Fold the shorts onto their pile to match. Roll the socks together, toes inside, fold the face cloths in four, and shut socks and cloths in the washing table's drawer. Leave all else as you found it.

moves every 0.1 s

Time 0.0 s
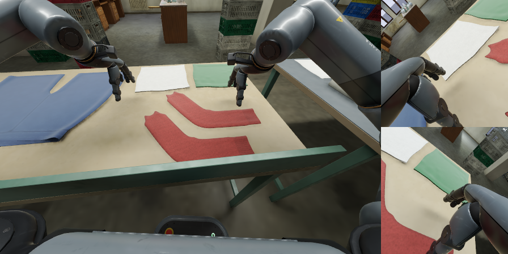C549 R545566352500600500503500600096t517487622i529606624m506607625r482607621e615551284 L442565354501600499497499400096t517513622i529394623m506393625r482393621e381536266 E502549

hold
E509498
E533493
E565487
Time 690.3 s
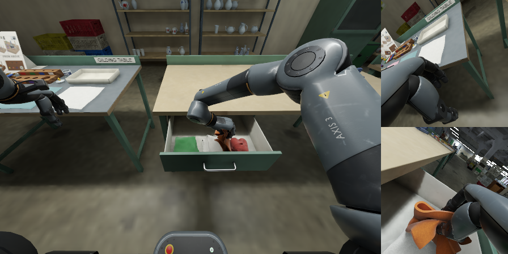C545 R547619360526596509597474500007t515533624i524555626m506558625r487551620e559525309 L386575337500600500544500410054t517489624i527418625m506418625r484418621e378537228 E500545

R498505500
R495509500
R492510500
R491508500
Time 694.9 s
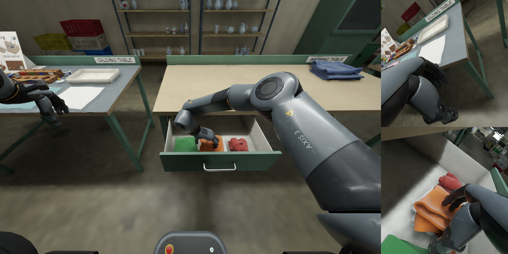C545 R523638360503600509600497500076t517500624i528593625m506593625r483593621e551540312 L386575337500600500544500410054t517489624i527418625m506418625r484418621e378537228 E500545

R497499500500500501500
R497500500
R497500500500500501500
R497500499
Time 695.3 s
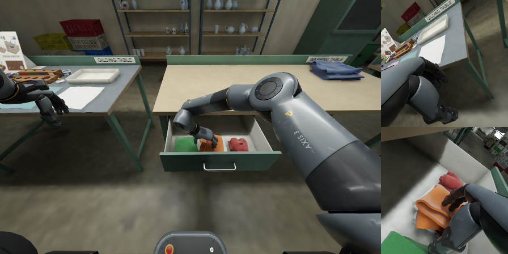C545 R522638360502600509600498500076t517501624i528593625m506593625r483593621e551540312 L386575337500600500544500410054t517489624i527418625m506418625r484418621e378537228 E500545

R497500500
R497499500500500501500
R497499500
R497499500
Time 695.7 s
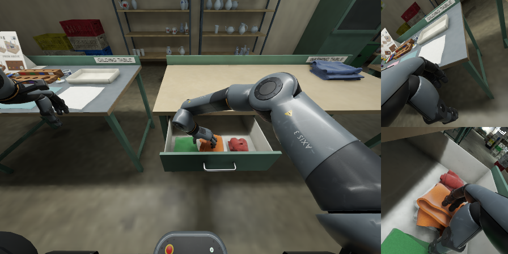C545 R520638360501600509600499500076t517501624i528593625m506593625r483593621e550540312 L386575337500600500544500410054t517489624i527418625m506418625r484418621e378537228 E500545

R497500500
R498500500
hold
hold
hold
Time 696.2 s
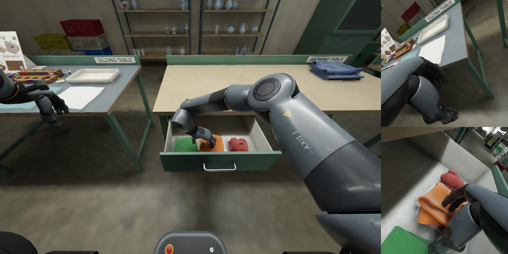C545 R519638360501600509600499500076t517501624i528593625m506593625r483593621e550541312 L386575337500600500544500410054t517489624i527418625m506418625r484418621e378537228 E500545

R501491500
R500482500
R500476500
R500475499
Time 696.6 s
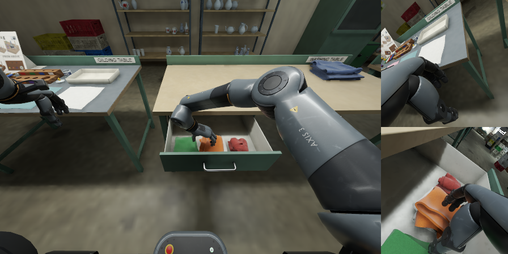C545 R519631360500600509600500500076t517501624i528593625m506593625r483593621e551536312 L386575337500600500544500410054t517489624i527418625m506418625r484418621e378537228 E500545

R501474500
R500474499499500498500
R500474497499500497500e496483496
R499475495499499496500
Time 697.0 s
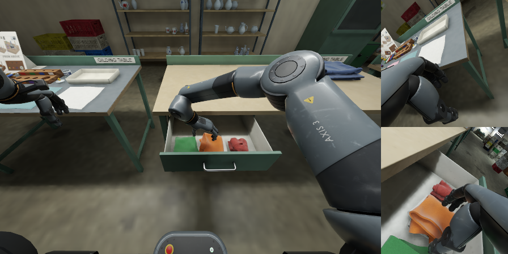C545 R519621360502600508600498500076t517501624i528593625m506593625r483593621e552529310 L386575337500600500544500410054t517489624i527418625m506418625r484418621e378537228 E500545

R499477494499499496500
R500480494499499497500
R500488497
hold
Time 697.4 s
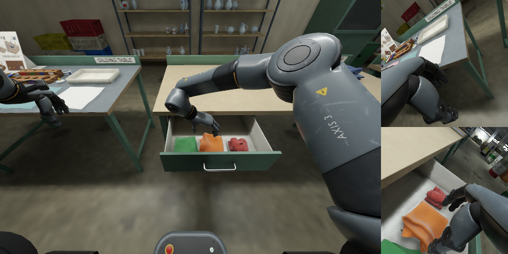C545 R519611357507600507600493502076t517501624i528593625m506593625r483593621e552523309 L386575337500600500544500410054t517489624i527418625m506418625r484418621e378537228 E500545

hold
hold
Rt502514500i500503500m500514499r499510499
Rt504527500i502515496m500515498r499515497
Rm500515498r499515497
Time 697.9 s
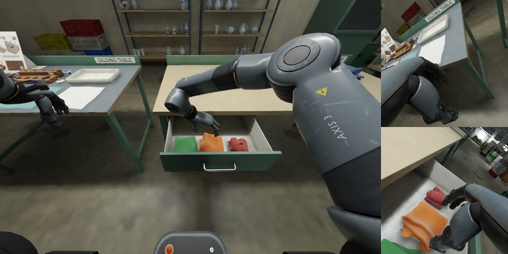C545 R519611357507600507600493502072t519512624i528598624m506604624r482602620e552523309 L386575337500600500544500410054t517489624i527418625m506418625r484418621e378537228 E500545

Ri502515495m500515496r499515495
Ri502514494m500515495r499514494
Rt500502500i502514494m500515495r499514494
Ri502514493m500515494r499514493
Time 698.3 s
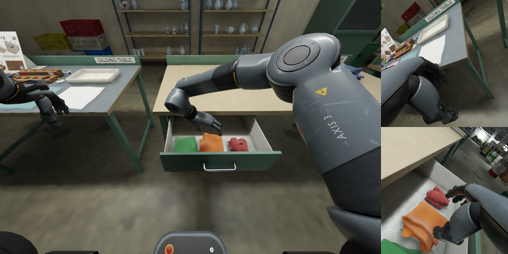C545 R519611357507600507600493502076t521527624i530618617m506622619r481620614e552523309 L386575337500600500544500410054t517489624i527418625m506418625r484418621e378537228 E500545

Ri501513492m500513494r499513492
Ri501510493m500511495r499511493
Ri501508494m500508496r499508494
Ri501507494m500506497r499506496
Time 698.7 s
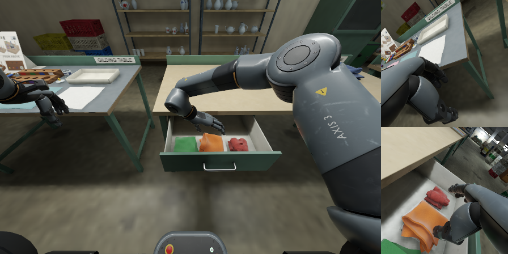C545 R519611357507600507600493502089t521528624i532631609m506636613r479634606e552523309 L386575337500600500544500410054t517489624i527418625m506418625r484418621e378537228 E500545

Ri501505495m500506497r500505497
R500501500i501505495m500505497r500504497
R499508501500501499500i501505495m500505497r500504497
R498515503501502498500m500505497
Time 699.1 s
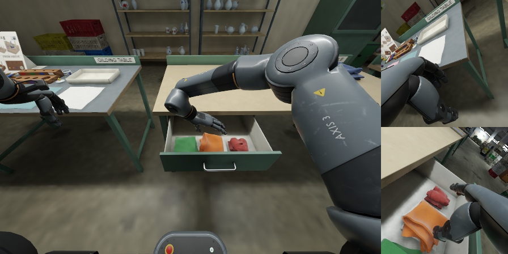C545 R519613357507599507600493501096t521528624i533638603m506644609r479640601e551525309 L386575337500600500544500410054t517489624i527418625m506418625r484418621e378537228 E500545

R497519504501502497500i501505495m500504497
R497521504501502497500m500504497
R498523503501502497500m500503497
R498523502501502497500i500502497
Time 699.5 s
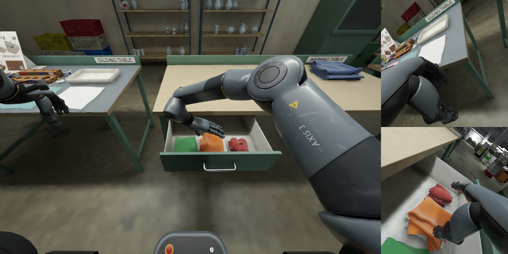C545 R518622359512599508599488498096t521528624i533641599m506649605r478642600e545533310 L386575337500600500544500410054t517489624i527418625m506418625r484418621e378537228 E500545

R498524501
R499524501
R501523500i500503496
R501522500
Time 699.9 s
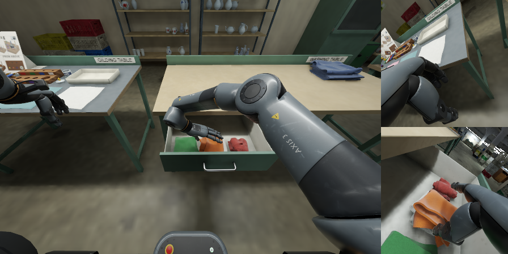C545 R518633359514599508599486497096t521527624i533640600m506650604r478642600e542541311 L386575337500600500544500410054t517489624i527418625m506418625r484418621e378537228 E500545

R500521500t500499500e500521502
R500518499t499497501
R501510499t499496500
Rt499495501
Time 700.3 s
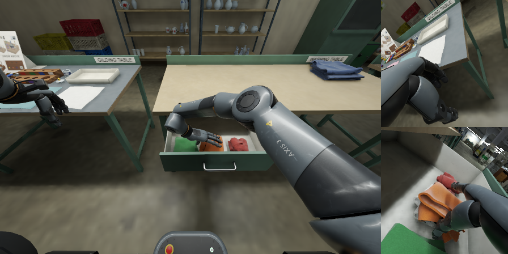C545 R518640359514599508599486497096t520524626i533641599m506650604r478642600e542547311 L386575337500600500544500410054t517489624i527418625m506418625r484418621e378537228 E500545

R500500500t499495502
Rt499495501
Rt498483499
Rt498488499
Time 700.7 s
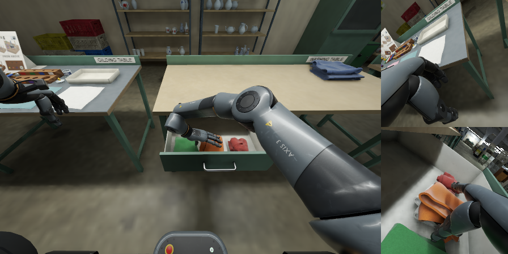C545 R518640360514599508599486497096t519518627i533641599m506650604r478642600e542547311 L386575337500600500544500410054t517489624i527418625m506418625r484418621e378537228 E500545

Rt499495499
hold
Rt503519500
Rt502516501
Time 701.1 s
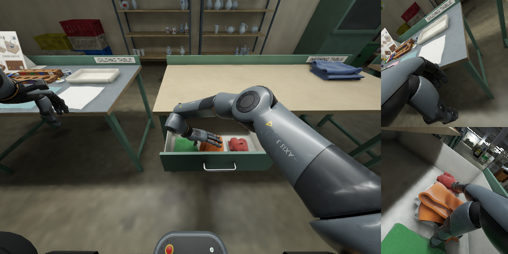C545 R518640359514599508599486497096t518513626i533641599m506650604r478642600e542547311 L386575337500600500544500410054t517489624i527418625m506418625r484418621e378537228 E500545

Rt502511501
Rt501505500
Rt501505499
hold
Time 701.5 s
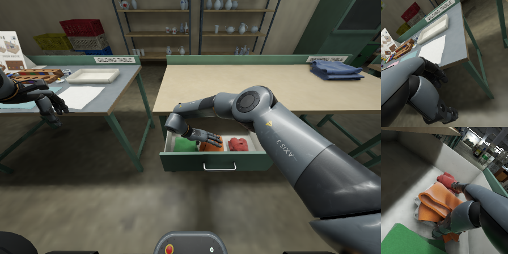C545 R518640359514599508599486497096t520526627i533641599m506650604r478642600e542547311 L386575337500600500544500410054t517489624i527418625m506418625r484418621e378537228 E500545

Rt500501500
Rt500497500
hold
Rt500498500
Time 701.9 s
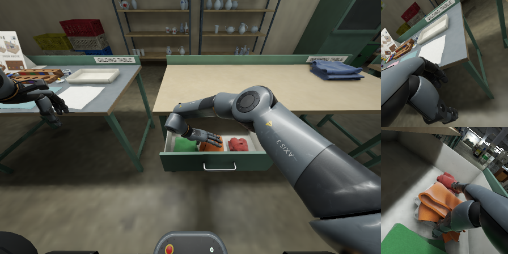C545 R518640359514599508599486497096t520525627i533641599m506650604r478642600e542547311 L386575337500600500544500410054t517489624i527418625m506418625r484418621e378537228 E500545

R500502500t500498500
R501505500
R501507500
R501507500
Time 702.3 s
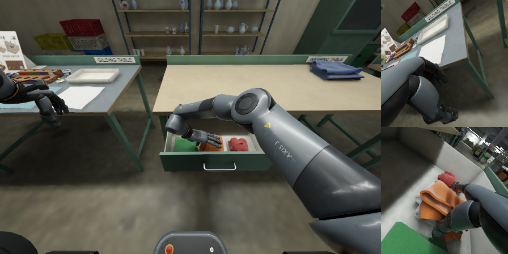C545 R518642360514599508599486497096t520524627i533641599m506650604r478642600e542549311 L386575337500600500544500410054t517489624i527418625m506418625r484418621e378537228 E500545

R501506500
R501505500
R500503500t500499501
hold
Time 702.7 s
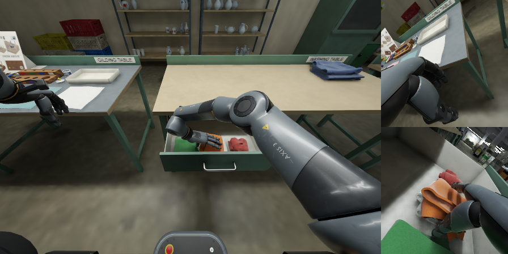C545 R518644360514599508599486497096t520524627i533641599m506650604r478642600e541550311 L386575337500600500544500410054t517489624i527418625m506418625r484418621e378537228 E500545

Rt500501500
R501500499t500505499
Rt500505499
R500500500t500502500
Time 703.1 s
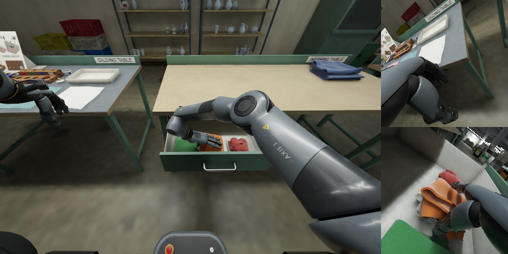C545 R519644359514599508599486497096t520528627i533641599m506650604r478642600e542550311 L386575337500600500544500410054t517489624i527418625m506418625r484418621e378537228 E500545

Rt499492501
Rt500495500
Rt500495500
Rt502513497
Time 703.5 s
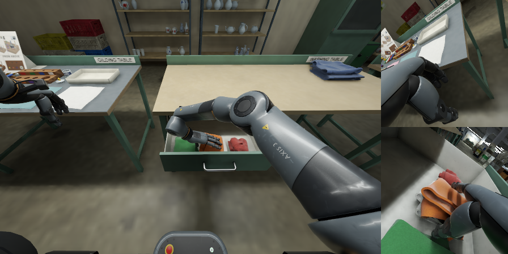C545 R518644359514599508599486497096t520523627i533641599m506650604r478642600e541550311 L386575337500600500544500410054t517489624i527418625m506418625r484418621e378537228 E500545

Rt505533491
Rt505535489
Rt505529487
Rt503516490
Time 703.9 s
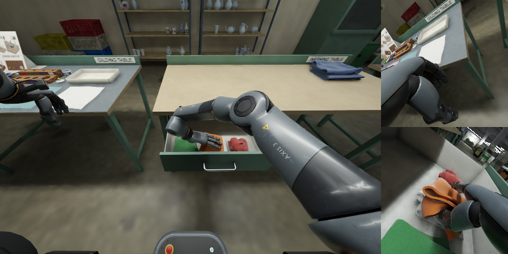C545 R518644359514599508599486497072t525557617i533641599m506650604r478642600e541550311 L386575337500600500544500410054t517489624i527418625m506418625r484418621e378537228 E500545

Rt501507495
Rt500501499
Rt500500499
Rt500502497
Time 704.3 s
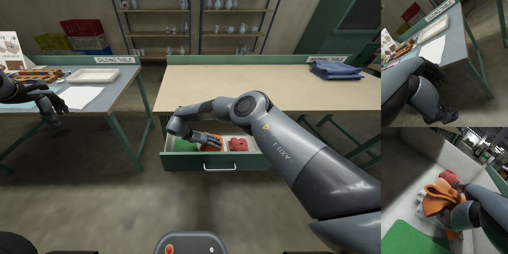C545 R518644359514599508599486497065t526564611i533641599m506650604r478642600e541550311 L386575337500600500544500410054t517489624i527418625m506418625r484418621e378537228 E500545

Rt501504494
Rt501504495
hold
hold
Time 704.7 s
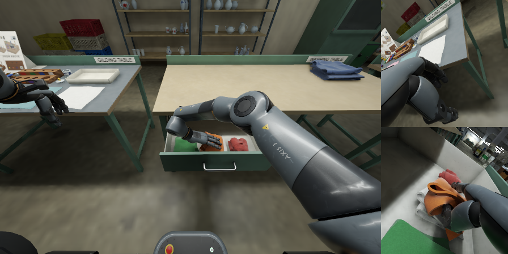C545 R518644359514599508599486497060t527569606i533641599m506650604r478642600e541550311 L386575337500600500544500410054t517489624i527418625m506418625r484418621e378537228 E500545

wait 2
R500497500
R500495500
R499493500
R499493500
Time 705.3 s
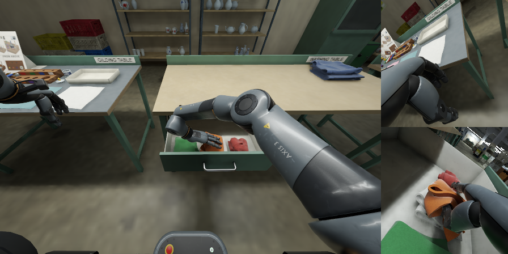C545 R518642359514599508599486497060t527569606i533641599m506650604r478642600e542549311 L386575337500600500544500410054t517489624i527418625m506418625r484418621e378537228 E500545

R499492500
R499492500
R499493500
R499493500
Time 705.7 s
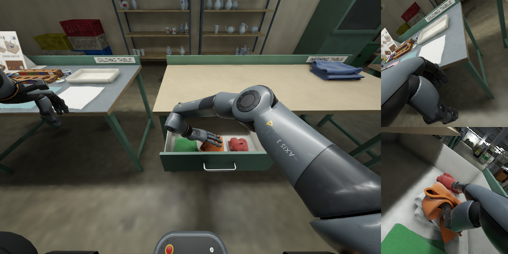C545 R518639359514599508599486497060t527569606i533641599m506650604r478642600e542547311 L386575337500600500544500410054t517489624i527418625m506418625r484418621e378537228 E500545

R499493500
R500494500
R500497500
hold
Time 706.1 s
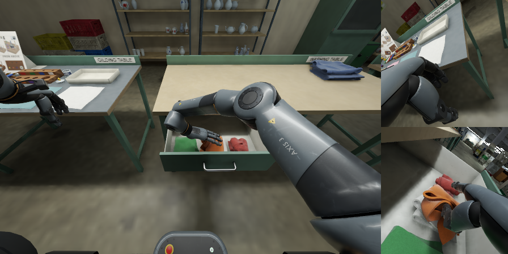C545 R517637360514599508599487497061t527569606i533641599m506650604r478642600e542545312 L386575337500600500544500410054t517489624i527418625m506418625r484418621e378537228 E500545

hold
hold
R497504499
R494508499
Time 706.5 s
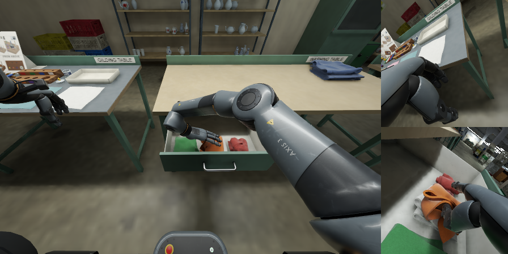C545 R516638359514599508599487497061t527569606i533641598m506650604r478642600e542546311 L386574337500600500544500410054t517489624i527418625m506418625r484418621e378537228 E500545

R492509500
R491507500
R489504500
R487502500
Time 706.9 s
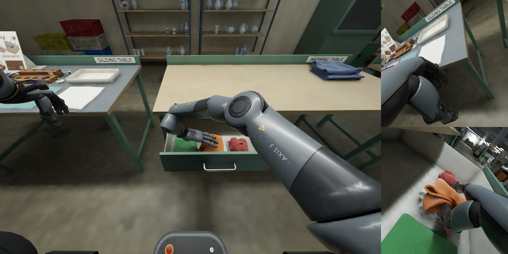C545 R513640359514599508599486497061t527569606i533642598m506650604r478642600e538550310 L386575337500600500544500410054t517489624i527418625m506418625r484418621e378537228 E500545

R486500500
R485500499
R489499499500500501500
R494496500500500503500
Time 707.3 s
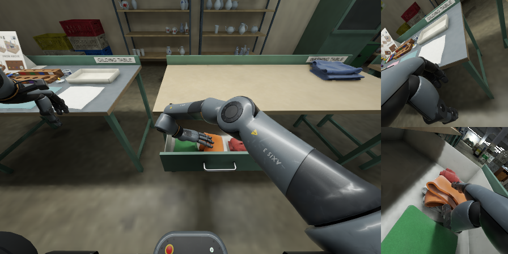C545 R507640359513599508599487497061t527569606i533642598m506650604r478642600e534552309 L386575337500600500544500410054t517489624i527418625m506418625r484418621e379537228 E500545

R497492500501500504500
R498488500501500504500
R499486500500500504500
R499486500500500504500
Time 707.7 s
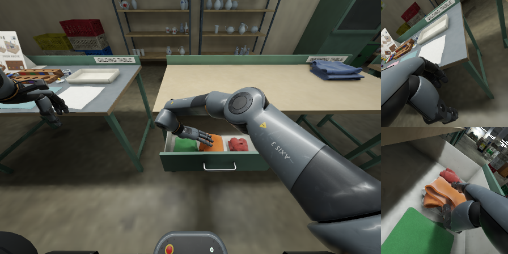C545 R506635359507599509600494497061t527569606i533642598m506650604r478642600e537547310 L386575337500600500544500410054t517489624i527418625m506418625r484418621e378537228 E500545

R500491500
hold
hold
hold
R506496500500501501500t492460517i497474521m500454521r504459521
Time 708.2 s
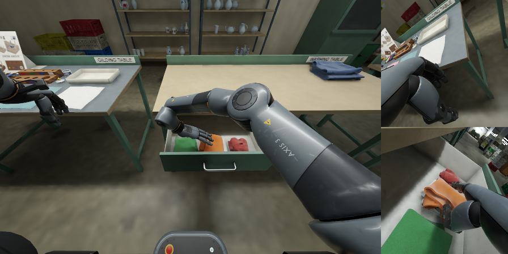C545 R506634359505599509600495497061t527569606i533642598m506650604r478642600e538545310 L386575337500600500544500410054t517489624i527418625m506418625r484418621e378537228 E500545

R513491500500501502500t489443518i495454527m500446521r505454521
R517488500500500503500i495458521m500454513r504461514
R518489500500500503500t495472503r502483503
R519490499499501502500i499490500m500491500r501488501
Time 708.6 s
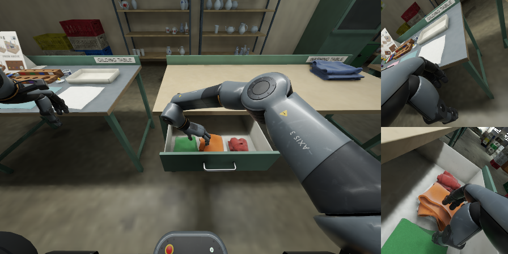C545 R512629359502600509600499496065t517515624i528595625m506596624r483596621e547539312 L386574337500600500544500410054t517489624i527418625m506418625r484418621e378537228 E500545

R519491500499501503500i499491499m500489500r501487500
R520494500500501503500i499488500m500488500r501489500
R522496500500501503500t500504499i500499500m500501500r500499500
R522499500500501503500t501516498i500496501m500501500r500502500
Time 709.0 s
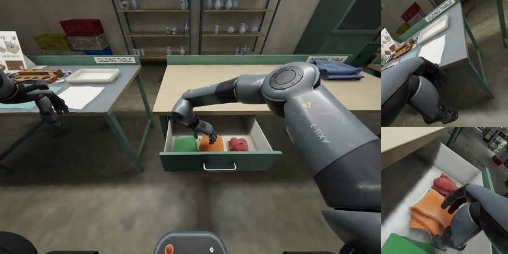C545 R519627359498600509600503495057t517512624i527585625m506585624r484583621e557534312 L386575337500600500544500410054t517489624i527418625m506418625r484418621e378537228 E500545

R522500500500500504500t500499500i500499500m500499500r500499500
R522502500500500504500t500505500i499491500m500493500
R523503500500501504500t500491501i500497500r500497500
R522505500500501503500i500499500
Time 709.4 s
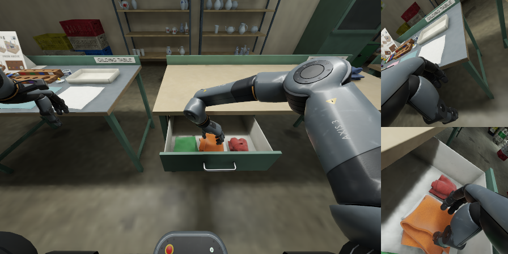C545 R530627359491599509599509494047t517518623i527581625m506583625r484583621e567532310 L386575337500600500544500410054t517489624i527418625m506418625r484418621e378537228 E500545

R521506500500500503500r500499500
R520507500500500503500
R519508500500501504500
R518509500500501504500
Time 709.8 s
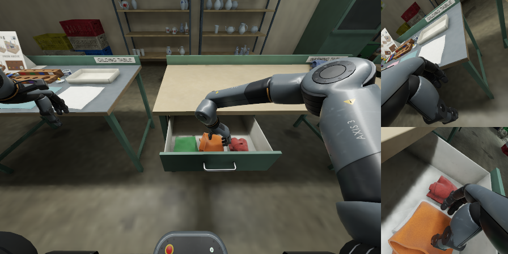C545 R538630359487599510599514494053t517512624i527582625m506582625r484582621e575532309 L386575337500600500544500410054t517489624i527418625m506418625r484418621e378537228 E500545

R516508500
R510505500500500501500
hold
R500500500
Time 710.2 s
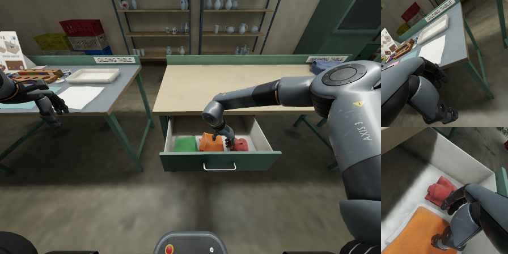C545 R543633359484598510598517493054t517512624i527582625m506582625r484582621e579533308 L386575337500600500544500410054t517489624i527418625m506418625r484418621e378537228 E500545

hold
Rt500503500i500497500m500497500r500497500
R500503500t500504500i500498500m500499500
R501506500t500513498i500493499m500497499r500497500
R501508500t500502500i500498500m500499500
